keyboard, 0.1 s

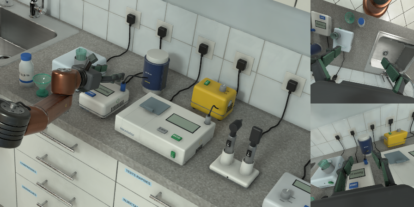R -48 975 1628, 55 28 79, 82 0 -57, 70. L -349 779 1908, 0 100 0, -82 0 57, 138. Camera 1160, 6 56 83, 99 -12 0

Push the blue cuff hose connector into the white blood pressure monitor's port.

esc
